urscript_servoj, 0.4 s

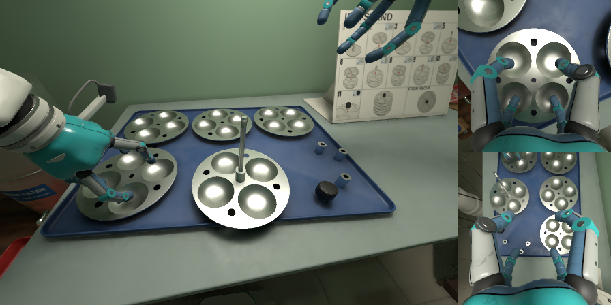R joints 58 72 -47 106 115 -71 87, 444 -229 234, 1 60 -80, 70 -57 -42, 84, tips 0 -49 124, 49 0 123, 0 49 123, -49 0 123. L joints 47 54 -69 130 -137 75 11, 368 165 41, 33 -19 -93, 22 -94 27, 85, tips 0 49 123, 49 0 123, 0 -49 123, -49 0 123. Torso joints 488. Base. Head -6 42. Camera 159 -9 258, 74 -8 -67, -10 -99 0
servoj([1.0161, 1.2574, -0.8272, 1.8444, 2.0079, -1.2370, 1.5251]) # right
rq_move(84) # right
set_thumb([0.000, -0.049, 0.124]) # right
set_index([0.049, 0.000, 0.123]) # right
set_middle([0.000, 0.049, 0.123]) # right
set_ring([-0.049, 0.000, 0.123]) # right
servoj([0.8268, 0.9344, -1.2035, 2.2722, -2.3982, 1.3174, 0.1990]) # left
rq_move(83) # left
set_thumb([0.000, 0.049, 0.123]) # left
set_index([0.049, 0.000, 0.123]) # left
set_middle([0.000, -0.049, 0.123]) # left
set_ring([-0.049, 0.000, 0.123]) # left
set_torso([0.488])
set_base([0.000, 0.000, 0.0000])
set_head([-0.1044, 0.7342])

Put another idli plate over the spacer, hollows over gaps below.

servoj([1.0165, 1.2558, -0.8278, 1.8410, 2.0081, -1.2381, 1.5235]) # right
set_thumb([0.000, -0.048, 0.123]) # right
set_middle([0.000, 0.050, 0.123]) # right
servoj([0.8138, 0.9100, -1.2171, 2.2427, -2.4251, 1.3069, 0.1949]) # left
rq_move(82) # left
set_middle([0.000, -0.050, 0.123]) # left
set_base([0.000, 0.000, 0.0005])
